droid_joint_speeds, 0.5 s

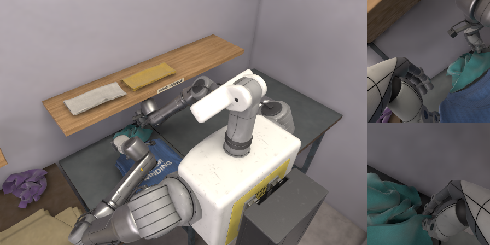R joints 74 24 -116 53 56 -34 92, 825 -155 35, -3 0 -100, 98 -18 -3, 0, tips 18 48 131, 25 63 135, 7 58 133, -11 59 131. L joints 32 28 -58 113 -7 -84 71, 614 67 158, 26 0 -97, -97 0 -26, 43, tips 14 -21 134, 25 -81 135, 6 -80 135, -11 -81 132. Torso joints 812. Base. Camera -235 415 1139, 57 -47 -67, -64 -77 0

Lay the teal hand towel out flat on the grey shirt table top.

[0.02, 0.10, -0.06, 0.19, -0.45, -0.03, 0.41, 1.00, 0.002, 0.003, 0.000, 0.000, -0.002, 0.001, 0.000, -0.002, -0.001, 0.000, -0.002, 0.000, 0.00, 0.00, 0.00, 0.00, 0.00, 0.00, 0.00, 0.58, 0.000, 0.000, 0.000, 0.000, 0.000, 0.000, 0.000, 0.000, 0.000, 0.000, 0.000, 0.000, -0.001, 0.000, 0.000, 0.000]
